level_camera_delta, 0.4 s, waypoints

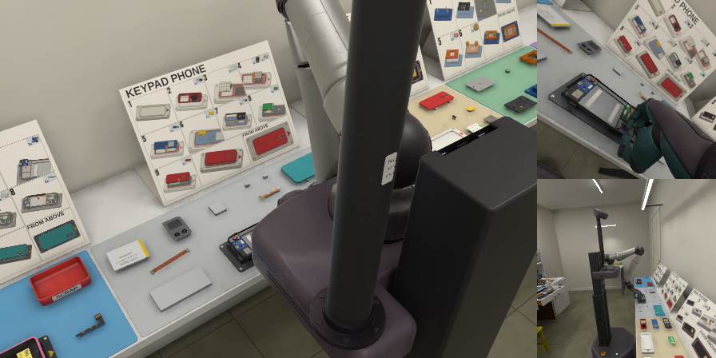R 37 878 826, 0 100 0, -58 0 81, 1, tips 18 36 107, 18 59 108, 6 43 74, -10 40 66, -21 39 60. Base. Camera 904, -1 66 75, 100 2 0

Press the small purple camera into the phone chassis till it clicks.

R499501499500505500501t500499500i500499501m500500500r500500500l500500500 B500500500
